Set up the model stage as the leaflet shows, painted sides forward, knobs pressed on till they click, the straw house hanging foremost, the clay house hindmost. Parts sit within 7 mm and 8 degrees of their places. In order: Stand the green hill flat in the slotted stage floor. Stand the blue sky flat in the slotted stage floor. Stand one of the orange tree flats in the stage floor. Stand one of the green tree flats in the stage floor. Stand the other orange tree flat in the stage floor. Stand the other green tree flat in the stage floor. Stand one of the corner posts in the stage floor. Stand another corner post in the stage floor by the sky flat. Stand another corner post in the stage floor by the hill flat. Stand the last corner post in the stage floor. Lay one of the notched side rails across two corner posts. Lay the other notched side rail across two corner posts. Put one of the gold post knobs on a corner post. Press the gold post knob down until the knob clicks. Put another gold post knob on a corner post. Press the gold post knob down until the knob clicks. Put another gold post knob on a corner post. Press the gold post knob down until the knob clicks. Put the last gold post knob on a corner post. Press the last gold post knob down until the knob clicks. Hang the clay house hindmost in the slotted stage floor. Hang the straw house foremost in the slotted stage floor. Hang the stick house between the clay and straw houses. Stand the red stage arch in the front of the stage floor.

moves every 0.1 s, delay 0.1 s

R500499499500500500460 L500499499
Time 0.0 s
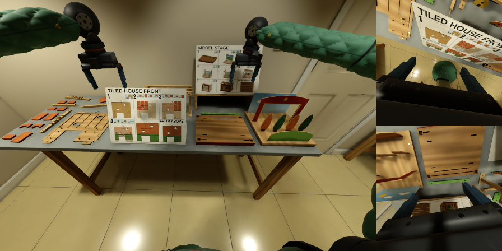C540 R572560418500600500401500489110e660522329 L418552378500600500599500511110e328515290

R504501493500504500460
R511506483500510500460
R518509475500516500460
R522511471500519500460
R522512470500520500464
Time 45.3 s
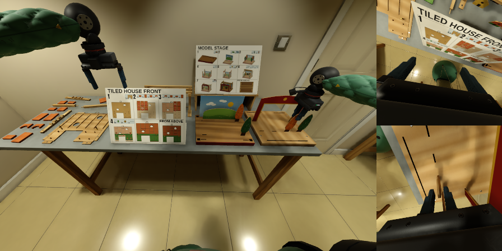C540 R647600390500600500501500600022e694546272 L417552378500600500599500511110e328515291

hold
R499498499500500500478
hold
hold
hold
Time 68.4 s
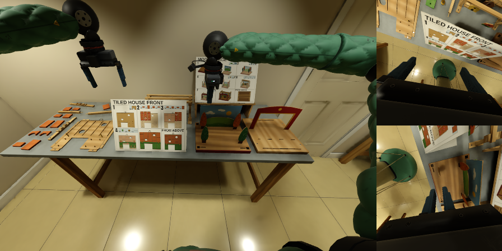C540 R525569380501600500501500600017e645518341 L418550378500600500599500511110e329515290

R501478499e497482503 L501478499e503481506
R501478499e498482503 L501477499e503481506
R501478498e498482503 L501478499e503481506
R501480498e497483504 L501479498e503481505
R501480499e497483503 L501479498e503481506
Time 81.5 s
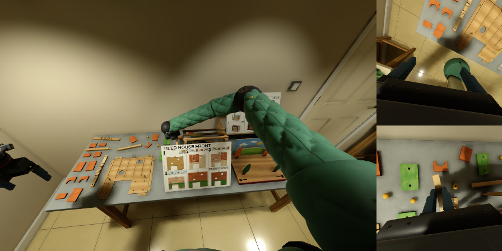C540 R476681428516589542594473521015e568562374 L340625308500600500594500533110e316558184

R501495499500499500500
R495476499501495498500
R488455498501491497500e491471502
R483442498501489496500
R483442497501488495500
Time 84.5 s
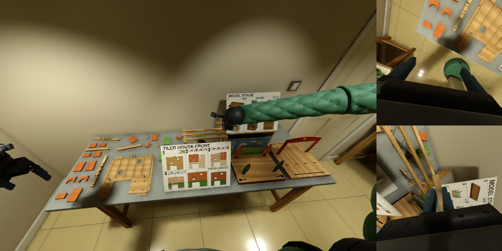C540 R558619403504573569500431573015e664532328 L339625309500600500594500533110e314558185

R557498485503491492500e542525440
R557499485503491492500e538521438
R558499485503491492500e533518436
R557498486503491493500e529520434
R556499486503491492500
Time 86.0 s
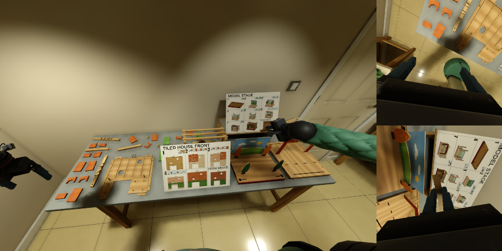C540 R618619390500564577457431558015e698554254 L339625309500600500594500533110e313558186

R500498497
hold
hold
hold
B500502500
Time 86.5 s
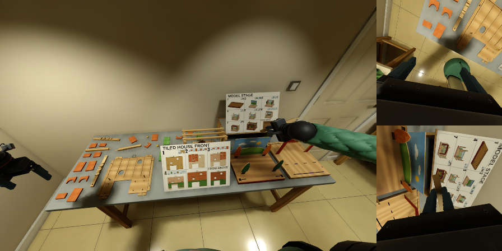C540 R618619390500564577457431558015e697554254 L339625309500600500594500533110e313558186

R500498499 B500506500
B501512500
B501518500
B500525500
B500531500
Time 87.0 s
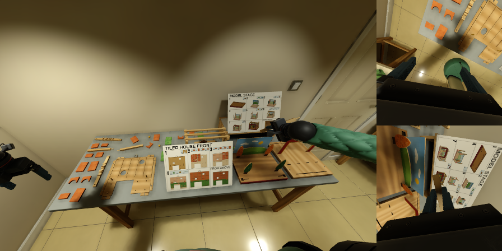C540 R617619390499564577457430558015e697554254 L338625309499600500594501533110e313558186

B501537500
B501541500
B501546500
B501552500
B501554500
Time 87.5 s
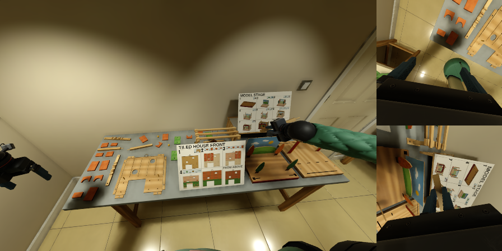C540 R618619390500564577457431558015e699554255 L338625309500600500594500533110e315558186

B501559500
B502560500
B502563500
R499499499 B501564500
B501566499
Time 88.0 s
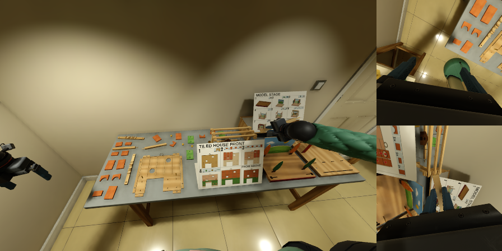C540 R618618390500564577457431558015e701554255 L339625309500600500594500533110e317558187

B502565499
B502565500
B501563500
B501561500
B501558500
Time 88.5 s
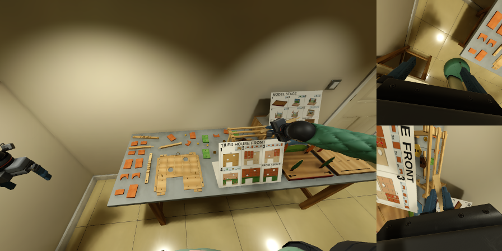C540 R618618390500564577457431558015e701554255 L339625309500600500594500533110e317558186

B501554500
B501550500
B501544500
B501541500
B501535500
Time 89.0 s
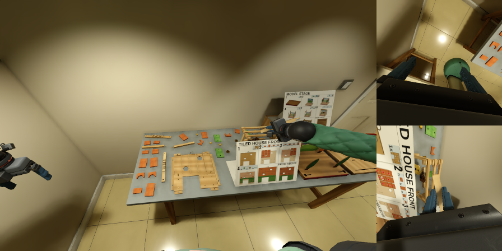C540 R618618390500564577457431558015e700554254 L339625309500600500594500533110e316558187

B501530500
B501522500
B500516500
B500510500
hold
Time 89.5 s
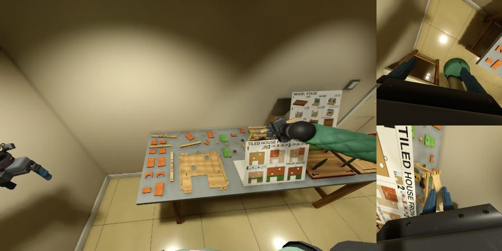C540 R618618390500564577457431558015e699554254 L340625309500600500594500533110e315558186

hold
hold
hold
hold
R504500496501504505500
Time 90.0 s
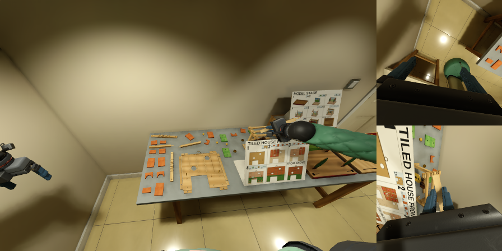C540 R618619390500564577457431558015e697554254 L338625309500600500594500533110e313558186

R509501492501508510500
R513502490501511514500
R515503490501512515500
R515504490502512516500
R515504490502512516500
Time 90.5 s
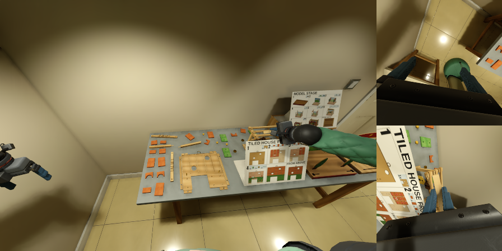C540 R623620387499563578482424562015e698555248 L339625309500600500594500533110e313558186

R514504490501512516500
R514503490501512516500
R514503490501513516500e500508481
R515503489501512516500
R515503490501512516500
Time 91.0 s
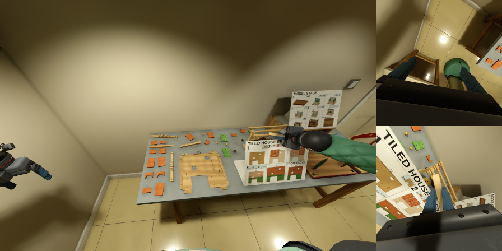C540 R630623382499561579518422560015e698558237 L339625310500600500594500533110e313558187

R515503489501512517500
R514503490502512516500
R514503490502511516500
R514503490501512517500e496514481
R514503490501512517500
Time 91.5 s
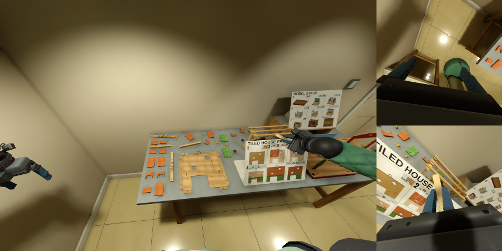C540 R638625377497559581552432552015e697562226 L339625310500600500594500533110e313558187

R514503490501511516500
R514503489501511516500
R514503490501511516500
R514503490501511517500
R515504490501511517500
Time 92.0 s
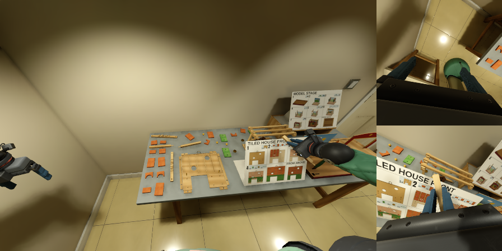C540 R645627373497558582578451538015e694569215 L339625310500600500594500533110e313558187

R515503489501512517500
R514503490501511516500
R514503489501511517500e491517482
R514503490501511517500e491517482
R515503490501511517500e491516482
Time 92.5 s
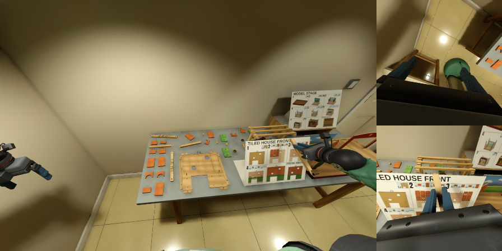C540 R652629368496556583595477520015e691577205 L339625310500600500594500533110e313558187

R515503490500511517500e491515484
R514504490500511517500
R514503490501511517500
R514503489501511517500
R514503489501510517500
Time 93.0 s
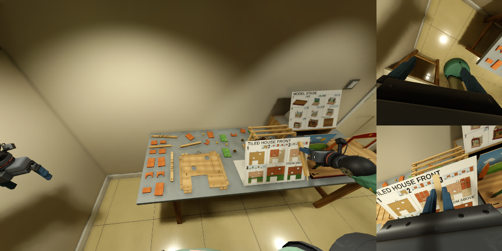C540 R659632364496554584600508500015e685585196 L339625310500600500594500533110e313558187

R515504490501510518500
R515504491501510518500
R514505492500511517500
R514506494500510517500
R513507495500509516500
